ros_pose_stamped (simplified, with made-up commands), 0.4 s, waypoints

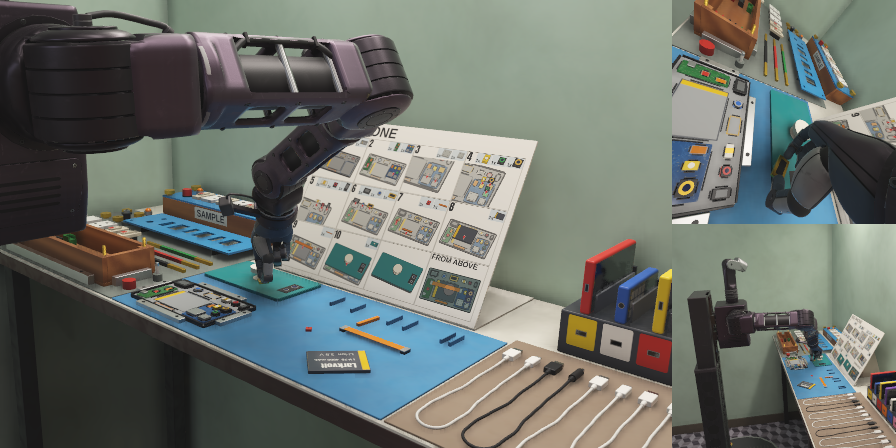R 483 59 27, -8 -12 -99, 57 81 -14, 14, tips 14 21 91, 14 57 92, 5 38 54, -8 36 48, -18 35 44. Base. Camera -247 -711 387, 74 63 -24, 65 -76 3
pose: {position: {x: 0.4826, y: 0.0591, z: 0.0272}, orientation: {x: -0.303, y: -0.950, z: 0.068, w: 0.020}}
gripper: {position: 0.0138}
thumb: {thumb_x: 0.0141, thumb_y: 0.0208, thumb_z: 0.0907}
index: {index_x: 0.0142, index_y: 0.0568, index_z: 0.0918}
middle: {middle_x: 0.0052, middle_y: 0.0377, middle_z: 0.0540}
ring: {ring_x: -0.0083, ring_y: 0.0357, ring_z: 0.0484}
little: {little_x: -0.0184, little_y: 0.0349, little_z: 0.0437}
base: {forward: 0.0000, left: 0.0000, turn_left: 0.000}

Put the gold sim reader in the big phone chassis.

pose: {position: {x: 0.4556, y: 0.0881, z: 0.0255}, orientation: {x: -0.159, y: -0.986, z: 0.045, w: 0.006}}
gripper: {position: 0.0000}
thumb: {thumb_x: 0.0141, thumb_y: 0.0243, thumb_z: 0.0892}
index: {index_x: 0.0154, index_y: 0.0536, index_z: 0.0899}
middle: {middle_x: 0.0052, middle_y: 0.0377, middle_z: 0.0539}
ring: {ring_x: -0.0084, ring_y: 0.0349, ring_z: 0.0491}
little: {little_x: -0.0179, little_y: 0.0340, little_z: 0.0445}
base: {forward: -0.0002, left: 0.0002, turn_left: 0.000}
